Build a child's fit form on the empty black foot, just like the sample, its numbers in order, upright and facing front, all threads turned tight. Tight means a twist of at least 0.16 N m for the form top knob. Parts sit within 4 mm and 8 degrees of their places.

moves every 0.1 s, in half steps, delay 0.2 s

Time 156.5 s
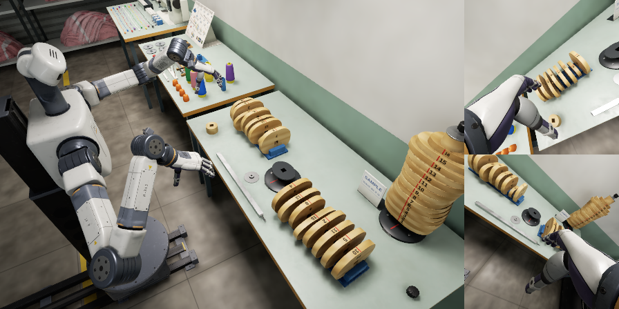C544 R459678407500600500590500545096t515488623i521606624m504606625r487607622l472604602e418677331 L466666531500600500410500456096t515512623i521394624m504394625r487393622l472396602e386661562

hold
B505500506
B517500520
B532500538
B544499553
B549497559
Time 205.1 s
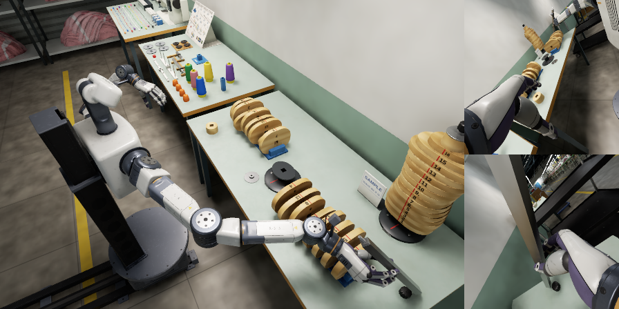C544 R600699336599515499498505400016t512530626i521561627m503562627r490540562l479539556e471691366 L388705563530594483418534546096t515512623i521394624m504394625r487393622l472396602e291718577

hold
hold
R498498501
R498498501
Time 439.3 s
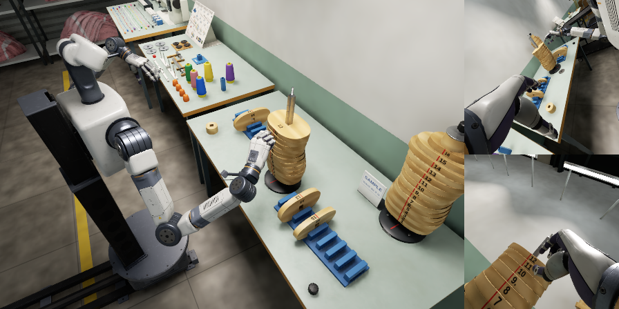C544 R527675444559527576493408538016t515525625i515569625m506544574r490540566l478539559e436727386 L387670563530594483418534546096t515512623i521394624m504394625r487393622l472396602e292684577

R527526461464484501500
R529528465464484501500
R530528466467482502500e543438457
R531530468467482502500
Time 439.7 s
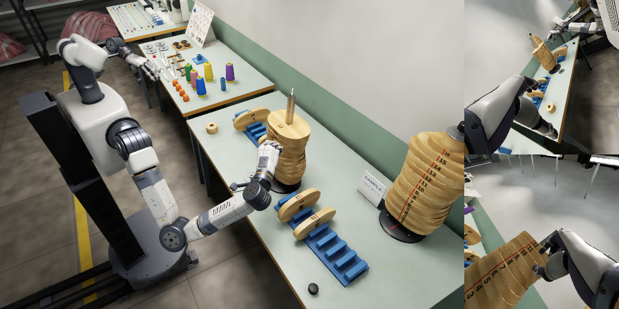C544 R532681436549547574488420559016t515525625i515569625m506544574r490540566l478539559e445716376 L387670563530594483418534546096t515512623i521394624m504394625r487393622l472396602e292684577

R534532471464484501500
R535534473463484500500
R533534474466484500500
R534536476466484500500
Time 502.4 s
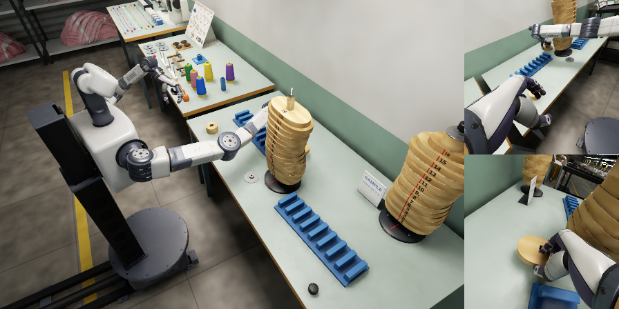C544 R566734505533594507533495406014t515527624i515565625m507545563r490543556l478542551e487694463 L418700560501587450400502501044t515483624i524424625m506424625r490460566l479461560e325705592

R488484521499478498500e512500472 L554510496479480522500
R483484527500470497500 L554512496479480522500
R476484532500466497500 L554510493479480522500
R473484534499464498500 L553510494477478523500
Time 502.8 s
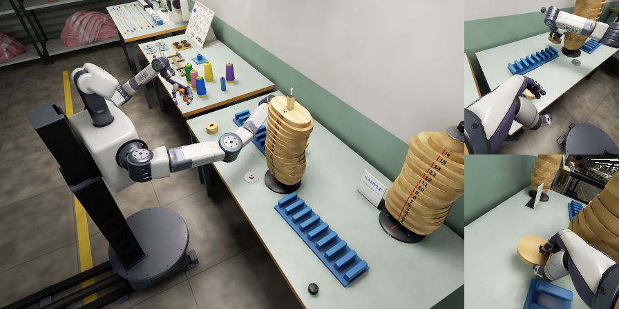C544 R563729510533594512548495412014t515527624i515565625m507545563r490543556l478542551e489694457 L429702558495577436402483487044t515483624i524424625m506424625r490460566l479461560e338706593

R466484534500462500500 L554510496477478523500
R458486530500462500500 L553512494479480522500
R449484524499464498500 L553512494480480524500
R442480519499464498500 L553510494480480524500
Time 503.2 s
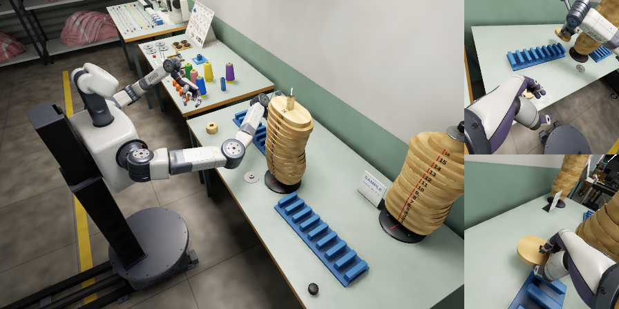C544 R555726517529593521570494429014t515527624i515565625m507545563r490543556l478542551e491696449 L441704557494564423410463477044t515483624i524424625m506424625r490460566l479461560e350706592

R432478512499462498500e511500450 L553510494479480522500
R426478506499464498500e510498449 L550512494477478523500
R418474502497464500500e508498453 L550512494477478523500
R413474498497464500500e506498457 L550510494479480522500
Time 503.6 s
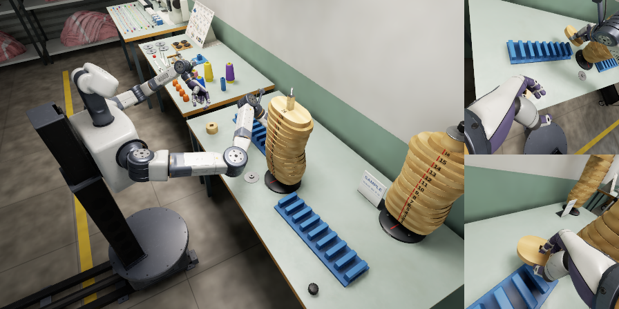C544 R541722520524593527587492451014t515527624i515565625m507545563r490543556l478542551e494697439 L452706555496550413423443471044t515483624i524424625m506424625r490460566l479461560e360706590

R412472494499462498500 L551512493479480522500
R411474492499462498500 L550510491480480524500
R415476492499462498500 L547510491479478525500
R418480495499462498500 L546510492477478523500
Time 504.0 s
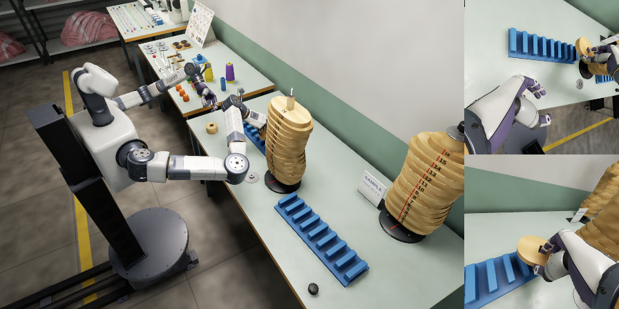C544 R522716519518593531597489476014t515527624i515565625m507545563r490543556l478542551e494697430 L463708553502535406439426471044t515483624i524424625m506424625r490460566l479461560e370705586

R422482497499464498500t501521494 L544512493479480522500
R424484497500464500500e501492474 L543510491479480522500
R427486498500464500500e501492477 L541508488479478522500
R433486499502468499500e500496483 L538508488479478522500
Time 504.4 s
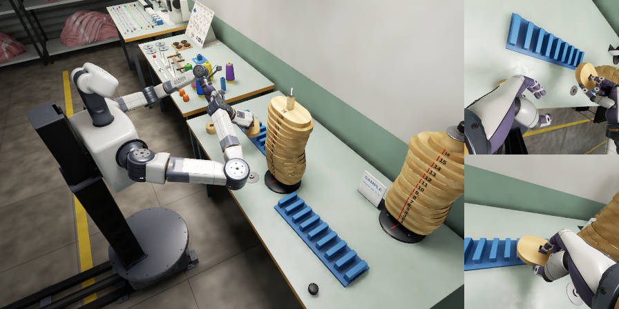C544 R504712519510593535599488504014t515527624i515565625m507545563r490543556l478542551e495696424 L474709551512520403458412477044t515483624i524424625m506424625r490460566l479461560e379705582

R443488499502474499500e501496487 L534508486477478523500
R453490499500480500500 L531508485479480525500
R467492499500486500500 L524506483480480524500
R480494500500492500500 L519504482481480521500
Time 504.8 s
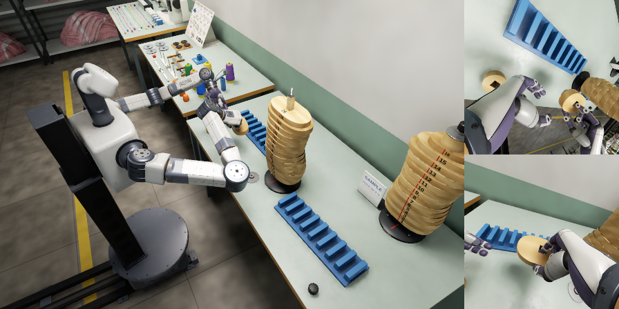C544 R491710518504593536596487523014t515527624i515565625m507545563r490543556l478542551e495695421 L482711548525508403477404486044t515483624i524424625m506424625r490460566l479461560e384705578

R490496500500496500500 L511504485484484516500
L507502490488490511500
hold
L502500499498498501500
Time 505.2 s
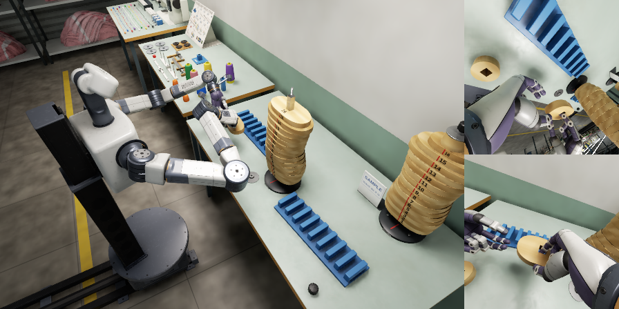C544 R488709518503593537595486527014t515527624i515565625m507545563r490543556l478542551e495695421 L485711545536500407491400496044t515483624i524424625m506424625r490460566l479461560e386707577

hold
hold
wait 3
L499500488t500497500i500501500m500501500
L503502476t501490499i500505499m500504499r500500499l500500498
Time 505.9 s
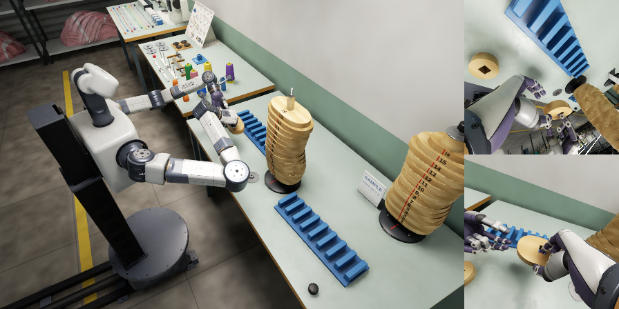C544 R488709518503593537595487527014t515527624i515565625m507545563r490543556l478542551e495695421 L485711545536500407492400497044t515483624i524424625m506424625r490460566l479461560e386707577

L507502468501500502500t500496500i500502500m500502500r499500500l500500499
L510500466t501490498i500505499m500505499r500500498l500500498
L512500462t500499500i500501500m500501500r500500501l501500501
L513500464t500493499i500504500m500504500r500500499l501499499
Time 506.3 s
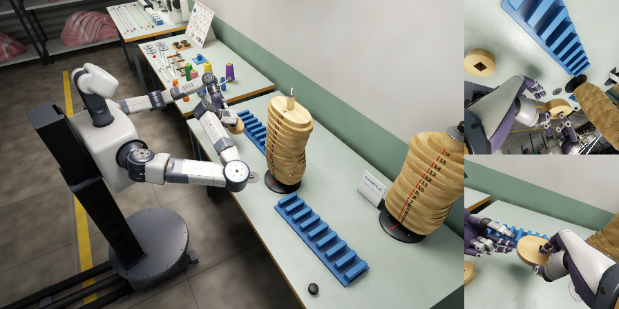C544 R488709518503593537595487527014t515527624i515565625m507545563r490543556l478542551e495695421 L486711540536501407492400496035t515476624i524427625m506427625r490460566l478461559e387708575

L512500469t499505501i500499501m500499501r500500501l500500501e510496493
L510500476l500500501
L505500487
hold
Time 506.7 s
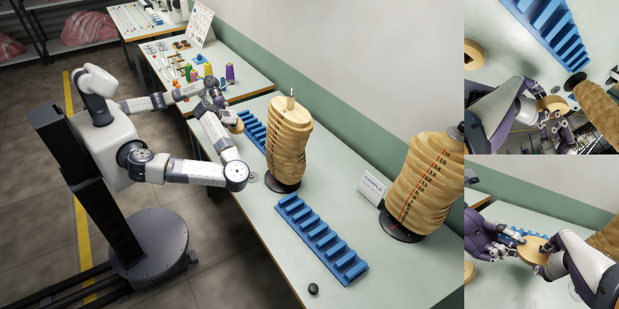C544 R488709518503593537595487527014t515527624i515565625m507545563r490543556l478542551e495695421 L489711533536501407492400496030t515474624i524429625m506429625r490460565l479461559e389708574

hold
hold
Lt500495500i500506500m500505500
hold
Lt500495500i500506500m500505500
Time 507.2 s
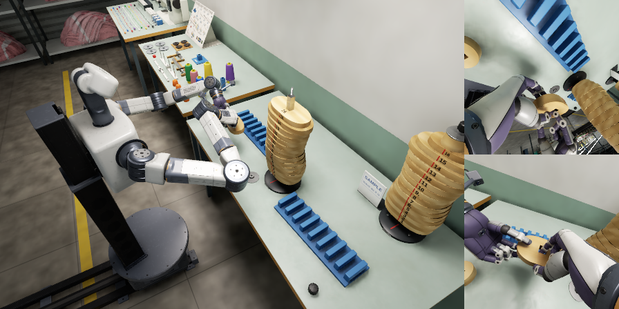C544 R488709518503593537595487527014t515527624i515565625m507545563r490543556l478542551e495695421 L489711531536501407492400496032t515477624i524430626m506429626r490460566l479461560e389708573

Lt500496500i500506500m500505500
Lt500496500i500506500m500505500
Lt500496500i500506500m500505500
Lt500501500i500501499m500506500
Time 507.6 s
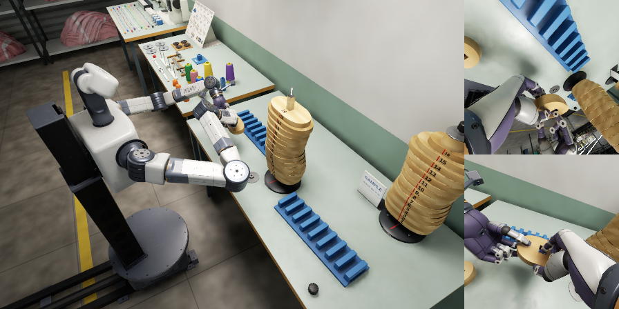C544 R488709518503593537595487527014t515527624i515565625m507545563r490543556l478542551e495695421 L489711531536501407492400496020t515471624i524437626m506436626r490460566l479461560e389708573

Lt501492498i499505498m500503498r500500499l500500499
Lt502483495i498508497m500505497r500500497l500500497
Lt502476492i498511497m500508496l501500497
Lt502478493m500509496r500500497
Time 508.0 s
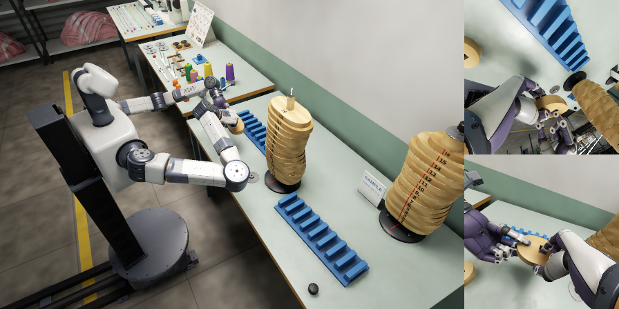C544 R488709518503593537595487527014t515527624i515565625m507545563r490543556l478542551e495695421 L489711531536501407492400496018t515471624i524438625m506438625r490460565l478461558e389708573

Li498513496m499510496r500500497l501499498
Ll501499498
Lr500500497l500500498
Ll500500498
Li499512496r500499497l500500498
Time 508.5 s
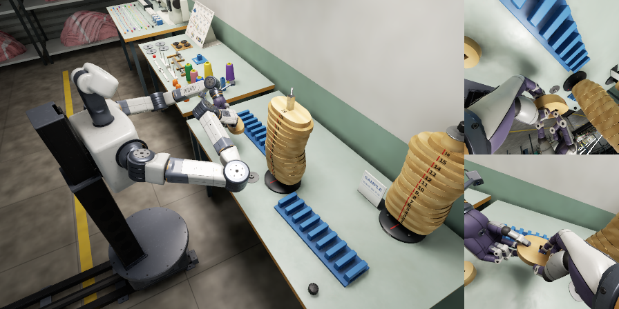C544 R488709518503593537595487527014t515527624i515565625m507545563r490543556l478542551e495695421 L489711531537501407492400496017t515470624i523439626m506438625r490460560l479460554e389708573

hold
Lr500499498l500499498
hold
Rt501511497i502489497 Lr499499499
Rt500501500i500499500
Rt500498500i500502500
Rt500497500i500504500 Lr500499499l500499499
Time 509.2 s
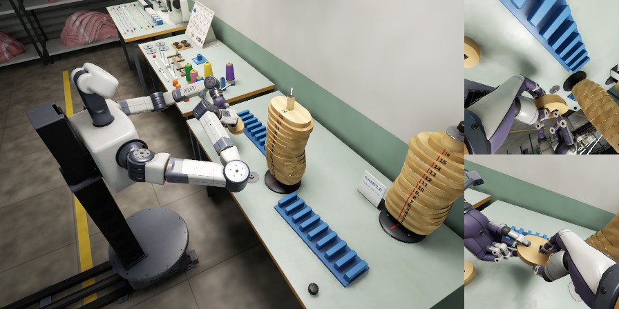C544 R488709518503593537595486527015t515525624i515566625m507545563r490543556l478542551e495695421 L489711531537501407492400496017t515470624i524439626m506438625r490458557l478459551e389708573

hold
hold
Ri500501500m500500501r500499501l500500501
Rm500499505r500498504l501498504
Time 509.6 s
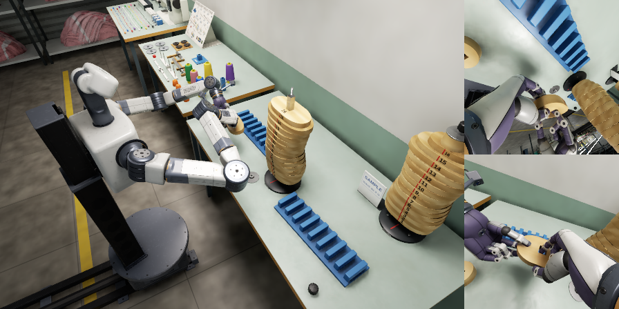C544 R488709518503593537595487527020t515523624i515569625m507545563r490543556l478542551e495695421 L489711531536501407492400496017t515470624i524439626m506438625r490457556l478458550e389708573

Rt500501500m500498507l500499503
Rm500499507r500499506l501498505
R500496500m500500505l500500503
R499488498m500500502r500501503l500500503
R499480498m500500502r500500502l501500502
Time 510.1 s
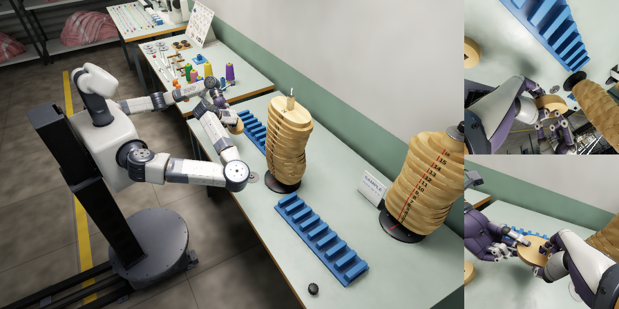C544 R488709518503593537595487527019t515523624i515570625m507543571r490541562l478540556e495695421 L489711531536501407492400496017t515470624i524439626m506438625r490457556l478458550e389708573

R497476500l501500501
R500472500498498501500l501500501
R502468499497496502500r500499501l500499501
R510466497495494503500m500501501 L500500500500500497500
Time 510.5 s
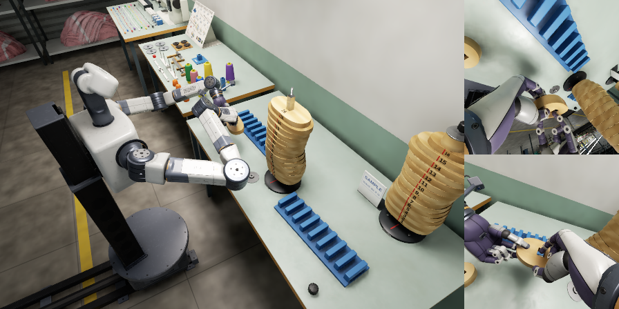C544 R488704518503593537595487528018t515523624i515570625m507543573r490541564l479540558e495693423 L489711531536501407492400496017t515470624i524439626m506438625r490457556l478458550e389708573

R519468496492490503500r500500501 L497502500500500493500
R525476494492490503500r500500501 L497504500501498487500
R525490494494492502500 L500502500504498482500
R519498496 L500500500509500474500
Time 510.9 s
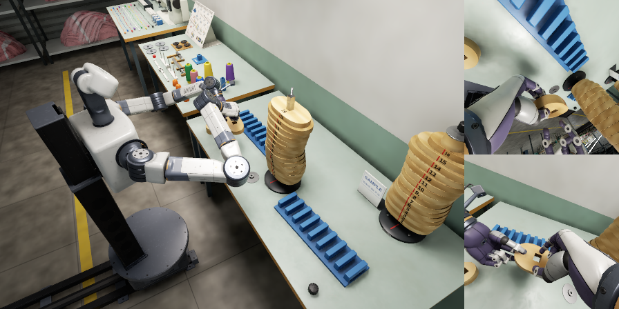C544 R491697517498595532594490534019t515523624i515570625m507544574r490540565l478539559e496689422 L489712531537499407489401496017t515470624i524439626m506438625r490457556l478458550e388710574

L500502500512500469500
L501502502513500466500
L501502502513500464500
L500502500513500464500
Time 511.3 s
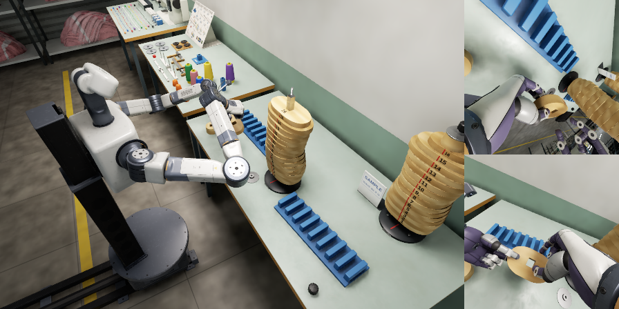C544 R494697516497595530593492536019t515523624i515570625m507544574r490540566l478539559e496689421 L489712531537499407469405489017t515470624i524439626m506438625r490457556l478458550e383715575

L500502500514500465500
L500502500514500465500
L500502500513500464500
L500502500513500464500
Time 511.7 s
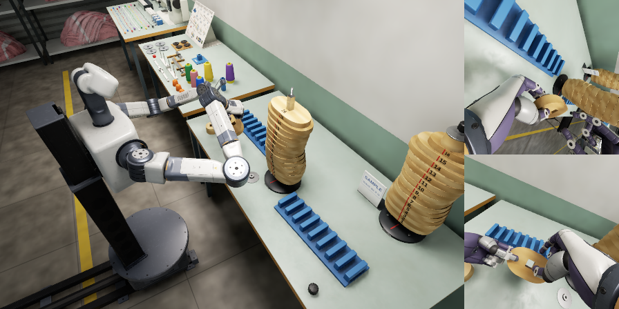C544 R494697517497595530593491536019t515523624i515570625m507544574r490540566l478539559e496689421 L489712531536499407445419480017t515470624i524439626m506438625r490457556l478458550e378721574

L501502502515500462500
L500502500513500464500
L500502500513498464500e483528490
L500502500513498464500
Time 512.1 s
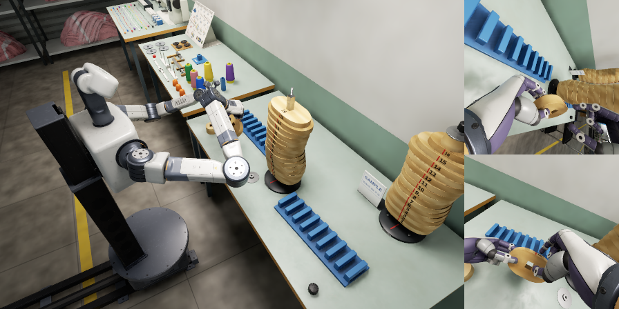C544 R494697517497595530593491536019t515523624i515570625m507544574r490540566l478539559e496689421 L489713532535499406425440472017t515470624i524439626m506438625r490457556l478458550e375728572

R500500500 L500502500513500464500
L502502499513500464500
L500502500515500462500
L500502500513500464500t504479493i497512496
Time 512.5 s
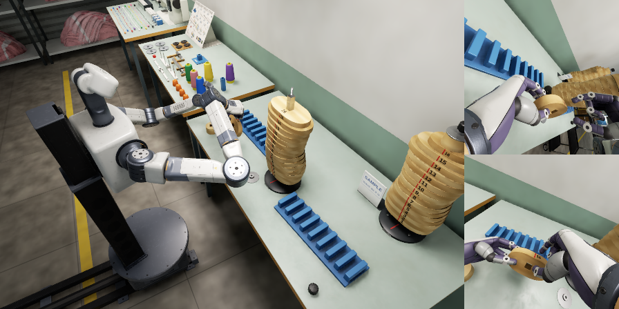C544 R494697517497595530593491536019t515523624i515570625m507544574r490540566l478539559e496689421 L490713532535499406412465467017t515470624i524439626m506438625r490457556l478458550e372734568

L500502500512500465500
L500502500512500469500
L500500500511500475500
L500500500508500480500
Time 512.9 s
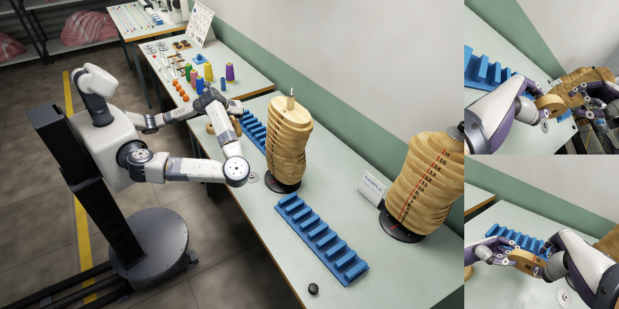C544 R494697517497595530593491536019t515523624i515570625m507544574r490540566l478539559e496689421 L490714532535499406407493465017t515470624i523438626m506438625r490457556l478458550e372741562

L500500500505500487500
L499500498501500492500
hold
Lt502478492m500509496
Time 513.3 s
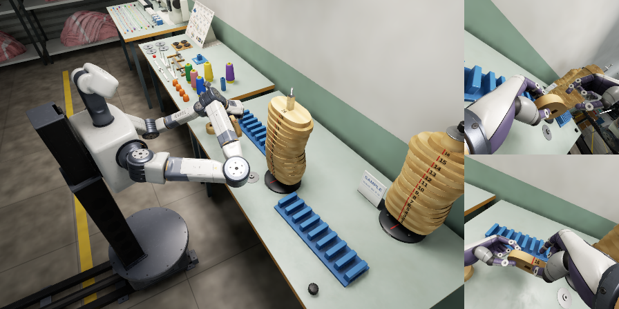C544 R494697517497595530593491536019t515523624i515570625m507544574r490540566l478539559e496689421 L490714532535500406407508465017t515470624i523438626m506439625r490457556l478458550e372743558

hold
hold
hold
hold
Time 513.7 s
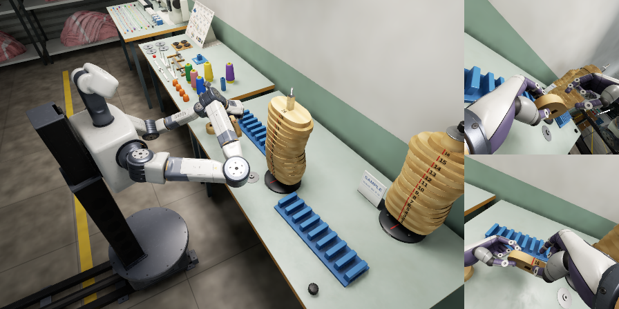C544 R494697517497595530593491536019t515523624i515570625m507544574r490540566l478539559e496689421 L489714532535499406407508465017t515470624i523438626m506438625r490457556l478458550e372743558

hold
R498508501
R498516504498502501500
R499522506
R499526506
R497528507
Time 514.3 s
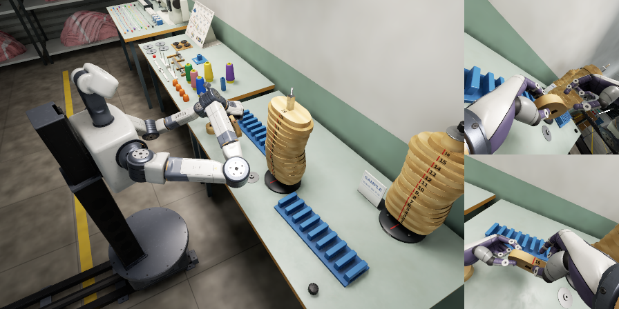C544 R493699517497595530593492535019t515523624i515570625m507544574r490540566l478539559e496690421 L489714532535499406407508465017t515470624i523438626m506438625r490457556l478458550e372743558

R499526508 L500500500t502479493
R500522507e498502501
R501516504
R500508503
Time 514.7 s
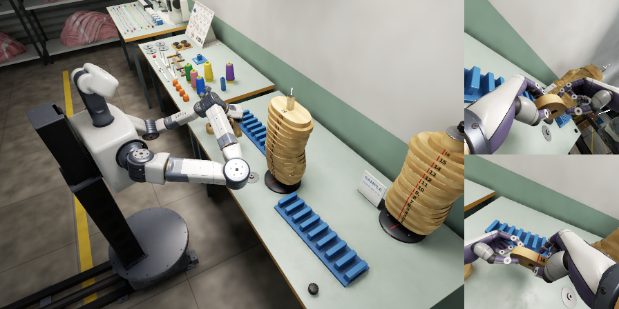C544 R493705519497595530593492535019t515523624i515570625m507544574r490540566l478539559e495692421 L489714532535499406407508465017t515470624i523438626m506438625r490457556l478458550e372743558

hold
R500500500
hold
hold
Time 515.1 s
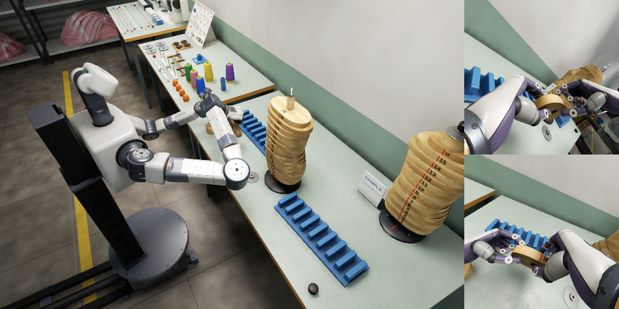C544 R493707519497595530593492535019t515523624i515570625m507544574r490540566l478539559e495693421 L489714532535499406407508465017t515470624i523438626m506438625r490457556l478458550e372743558

Rt500505500i500495500
hold
Rt500504500i500494500
Rt500504500i500494500
Rt500504500i500494500
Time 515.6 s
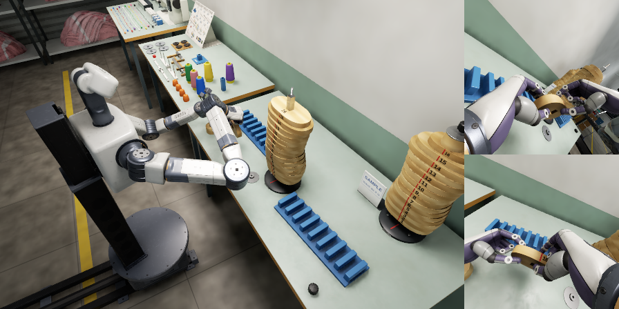C544 R493707519497595530593492535012t515528624i515565626m507544574r490540566l478539559e495693421 L489714532535499406407508465017t515470624i523438626m506438625r490457556l478458550e372743558

Rt500501500i500499499
Rt501507498i502491497m500500499r500500499
Rt502515495i503483494m500500497r500500497l501501498
Rt502521493i504478492l501501497
Rt502520493m500500497r500500497
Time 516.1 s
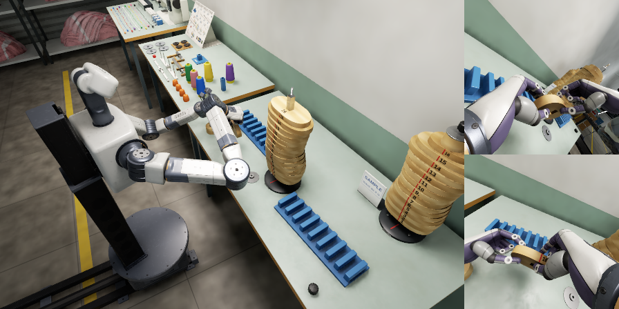C544 R493707519497595530593492535009t515530624i516563625m507544574r490540565l478539559e495693421 L489714532535499406407508465017t515470624i523439626m506438625r490457556l478458550e372743558

Rm500500497r500500497l501501498
Rm500500497r500500497l501501498
Rm500500497r500500497l500500498
Rm500500497r500501497l500500498
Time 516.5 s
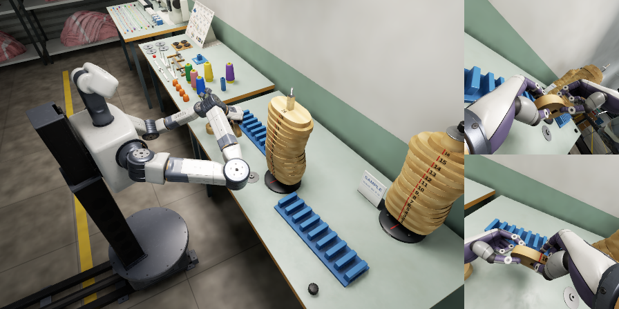C544 R493707519497595530593492535007t516531624i517562625m507544569r490540561l479540556e495693421 L489714532535499406407508465017t515470624i523439626m506438625r490457556l478458550e372743558

hold
Rm500500497r500501498l500501498
hold
hold
Rm500501498r500501499l500501499 Lt501489497i500506498m500505498
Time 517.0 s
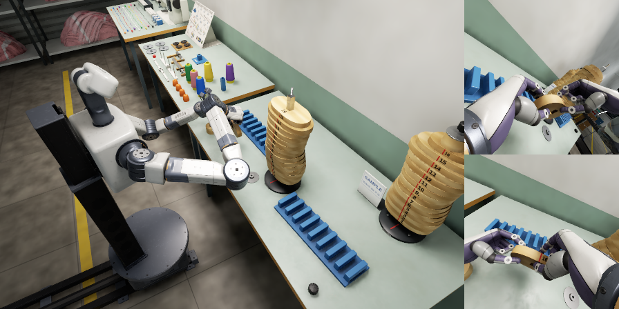C544 R493707519497595530593492535007t516531624i517562625m507544564r490541557l478541552e495693421 L489714532535499406407508465017t515470624i523439626m506438625r490457556l478458550e372743558

Lt501500500i500501500m500501500
Lt500502500i500498500m500498500
Rr499501499 Lt500503500i499495500m500495500
Lt500509500i500487500m500489500r500501502l500501501
Lt500513500i500486500m500487500r500503503l501502505
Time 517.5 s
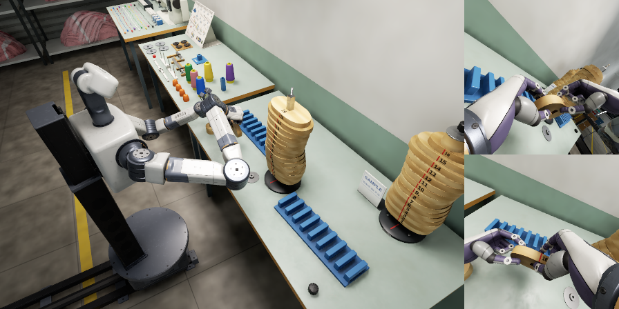C544 R493707519497595530593492535008t516531624i517562625m507545563r490542557l478542551e495693421 L489714532535499406407508465021t515473624i523437626m506437625r490457556l478458550e372743558

Lt500509500i500491500m500491500r500502506l500501504
Lt500502500r500501504l501502504
Rt504519494 Ll501501504
Lr500500502l501501504
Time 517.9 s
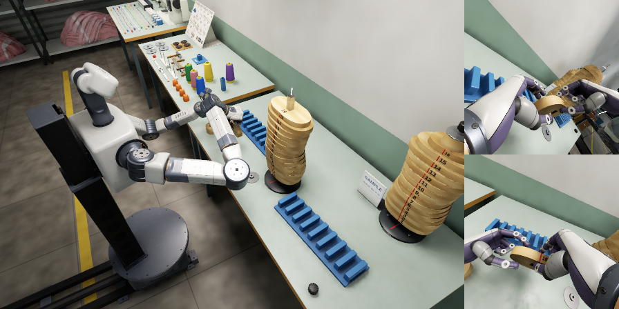C544 R493707519497595530593492535008t515531624i517562625m507545563r489543556l478542551e495693421 L489714532535499406407508465046t514484625i523424626m506424625r490460561l478460555e372743558

Lr500500502l500500503
Lr500500502
L499500506r500500502
L494500516r500500502
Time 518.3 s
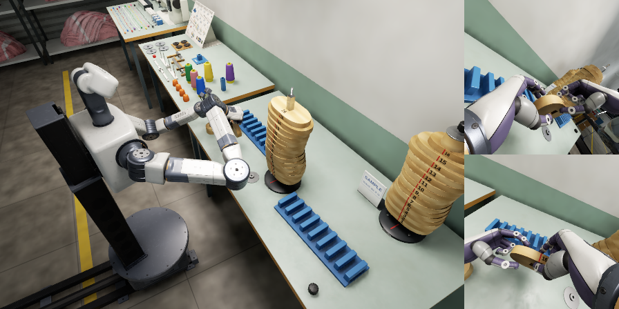C544 R493707519497595530593492535008t516531624i517562625m507545563r489543556l478542551e495693421 L489714532535499406407508465045t515483625i523424626m506423625r490460564l479461559e372743558

L490500527
L486500535
L483494532
L482484523500498500500
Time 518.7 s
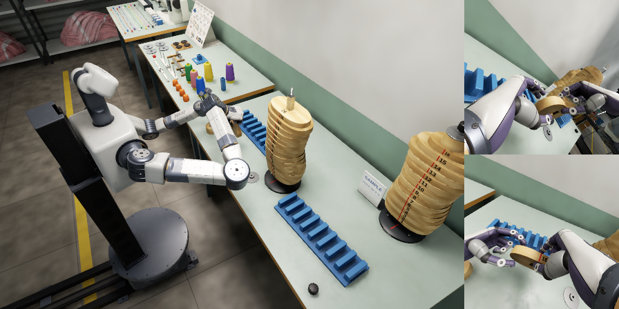C544 R493707519497595530593492535008t516531624i517562625m507545563r489543556l478542551e495693421 L488714536535499406407508465045t515483625i523424626m506423625r490460566l479461559e371743559

R502494496 L473470510500494500500
R503486490 L456454500500492500500
R507474483499500498500 L436444496500490500500e435490544
R510462476501500494500 L419440496500488500500e418486551
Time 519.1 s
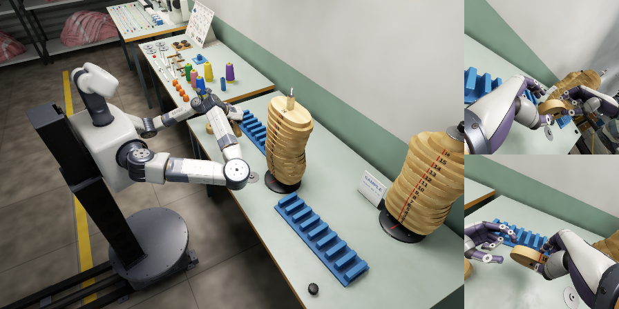C544 R494706519497595530593492535008t516531624i517562625m507545563r489543556l478542551e495692420 L483709540538499407408508462045t515483625i523424626m506423625r490460566l479461559e365742564

R512450469504500492500 L407444500500488500500e411484544
R514436461505498489500 L400448505500488500500e407484535
R514424454506496484500 L399454513500488500500e404480527
R513416449507494478500 L399460520499490498500e400478522
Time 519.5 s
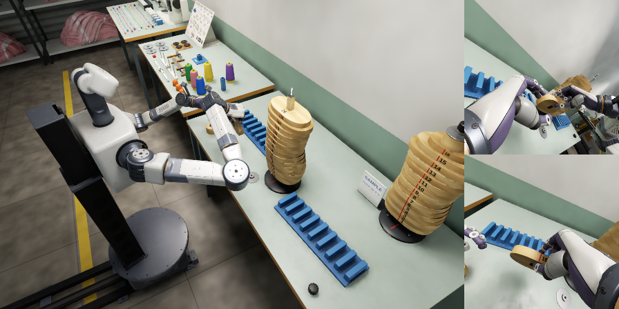C544 R496697513501595531593488535008t516530624i517562625m507545563r489543556l478542551e495688415 L465697540546500411412508454045t515483625i523424626m506423625r490460566l479461559e346739573

R512408447509494474500t503520493 L398466529499492498500e394474517
R509406447509494471500 L398472533500492500500e388470509
R508406450508494470500 L398476536500492500500
R510406451508496467500 L399480540500492500500
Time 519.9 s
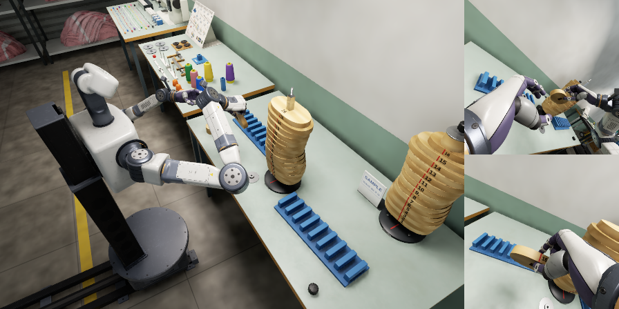C544 R499678502516592537588470538008t516531624i517562625m507545563r489543556l478542551e493681404 L443689545554500416416508447045t515483625i523424626m506423625r490460566l479461559e322733577

R514408454510498466500 L401484544499492498500
R519410457512500465500 L403486547499492498500
R526410457512500465500 L404490551500492500500e423516437
R529414457512500465500 L405494556500492500500e446536428
